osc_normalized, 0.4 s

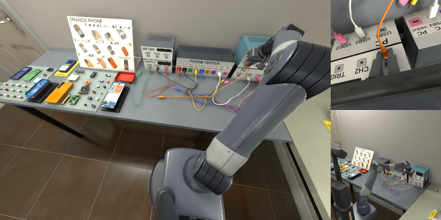R 648 -247 950, 49 0 -87, 1 100 0, 10. Base. Camera 10 162 1355, 53 7 -84, 13 -99 0

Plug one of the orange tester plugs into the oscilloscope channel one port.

[-0.004, 0.003, 0.003, 0.000, -0.005, -0.005, 0.61, 0.000, 0.000, 0.000]
